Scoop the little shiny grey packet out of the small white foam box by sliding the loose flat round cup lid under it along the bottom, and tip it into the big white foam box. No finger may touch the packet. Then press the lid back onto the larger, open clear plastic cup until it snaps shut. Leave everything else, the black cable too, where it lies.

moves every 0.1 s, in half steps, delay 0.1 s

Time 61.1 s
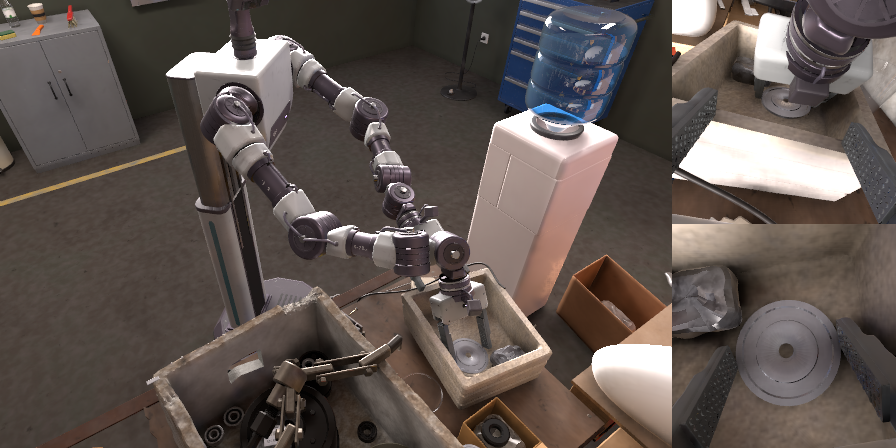C541 R567710384523583450411497455081e485669438 L557689419536525410407500462104e519655544

R503498501501494502500
R505498502500492500500 L497508503
R505500502500490500500
R507500501502486499500
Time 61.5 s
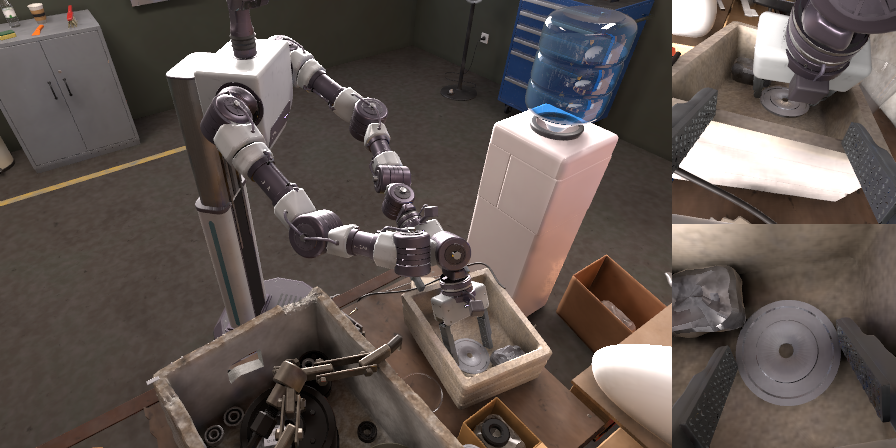C541 R568710384524584451412497452081e485668438 L557689419536524410407500462104e519655544

R510498502502484499500
R512498503502482499500
R515498504501482497500
R516498506501480497500 L495508504
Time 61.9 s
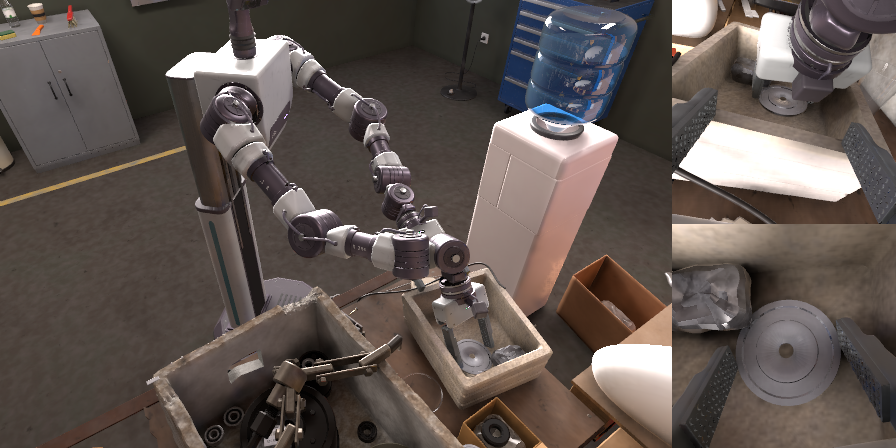C541 R570710384528584454417497444081e485667437 L558689419537524410408500462104e519656544

R513498505501482497500
R513498505500484500500
R515498504500486500500
R515498504499488498500
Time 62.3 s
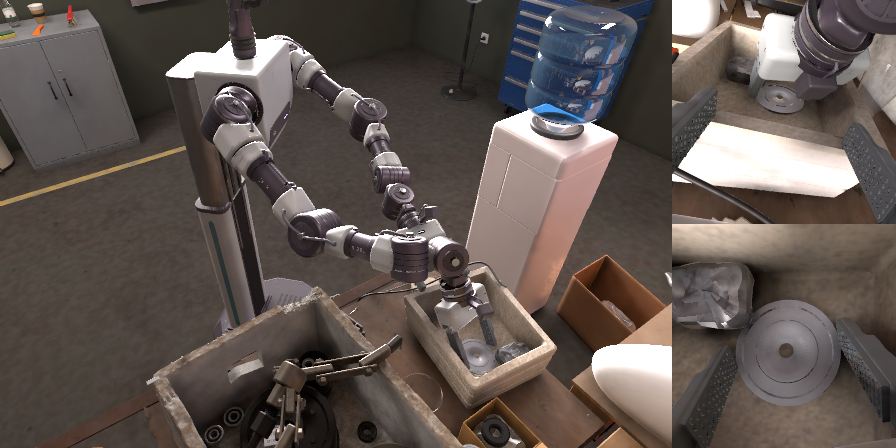C541 R572710384534584458424498435081e485665436 L558689419538524411408500461104e519656544

R514498502501488497500 L493508503505504502500
R513498501499488498500
R513498501500488500500
R514498502499488498500
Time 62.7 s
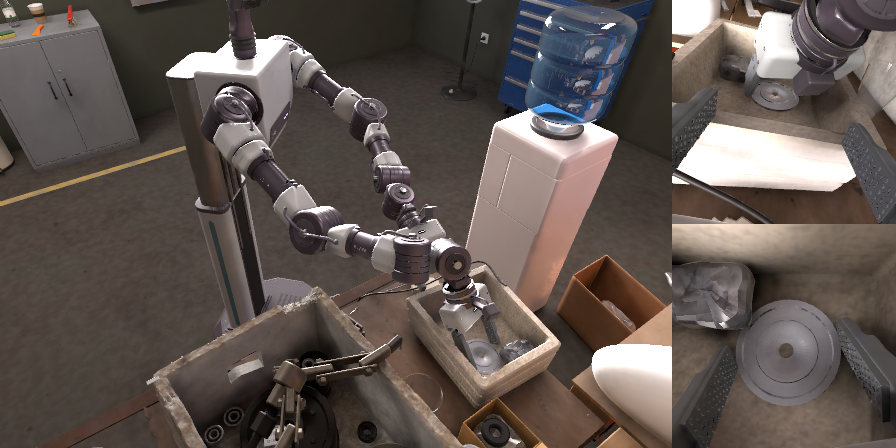C541 R575710384537584461430497428081e487662436 L558689419538525411408500461104e519655544

R512498503500490500500 L493508503503504501500
R511498504500490500500
R511496504500492500500
R511496504499492498500
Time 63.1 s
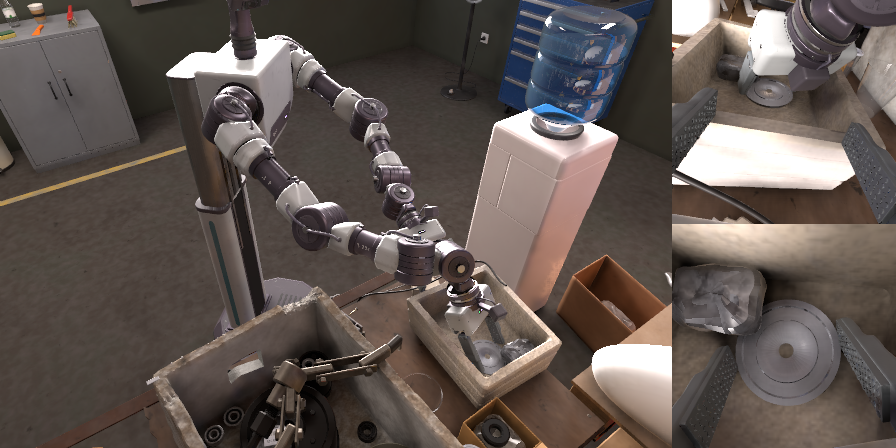C541 R578710384540584463435498424081e488660436 L558689419537524410408500461104e519656544

R510496502499492498500
R508498503500492500500
R508498503500492500500
R511496504500492500500
